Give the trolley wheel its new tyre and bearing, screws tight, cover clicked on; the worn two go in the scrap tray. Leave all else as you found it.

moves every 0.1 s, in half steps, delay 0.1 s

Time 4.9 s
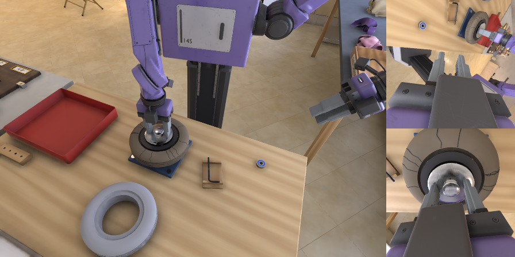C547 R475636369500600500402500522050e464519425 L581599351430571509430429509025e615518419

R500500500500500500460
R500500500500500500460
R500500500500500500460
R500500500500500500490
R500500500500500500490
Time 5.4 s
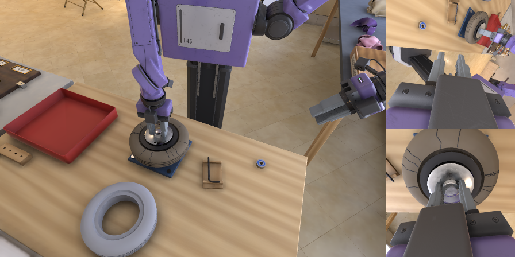C547 R475636369500600500402500522032e464519425 L581599351430571509430429509025e615518419

R500500500500500500490
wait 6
Re483500496
Re454502492
Re426508486
Re408514484
Re400522482
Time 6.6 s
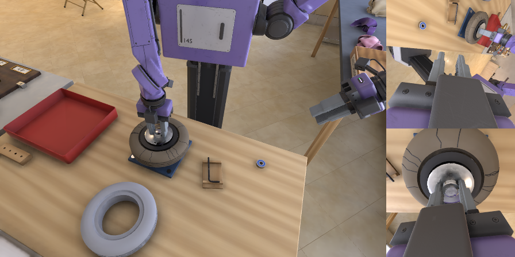C547 R475636369500600500402500522032e459519424 L581599351430571509430429509025e615518419

Re394532483
Re392542482
Re391554484
Re391564484
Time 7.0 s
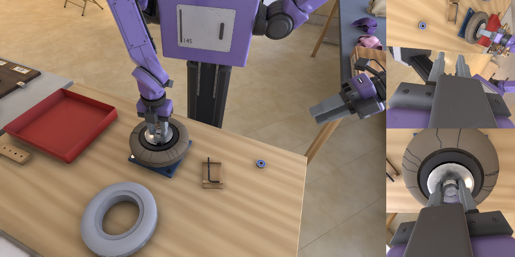C547 R475636369500600500402500522032e443523421 L581599351430571509430429509025e615518419

Re393576485
R502500501e397588485
R500498500e407592490
R500488500e432570495
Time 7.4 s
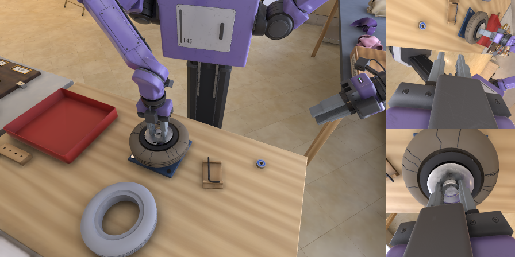C547 R475636369500600500402500522032e427534419 L581599351430571509430429509025e615518419

R503472500e460534504
R515450503e489498509
R536428508e510474510
R569446517e535470496
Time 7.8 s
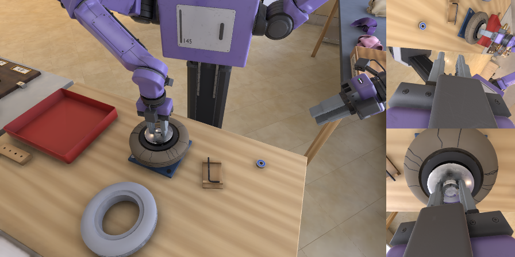C547 R475633369500600500402500522032e419541419 L581599351430571509430429509025e615518419

R597470523e560476479
R619490526e579482468
R629502529e590488464
R633504531e596492465
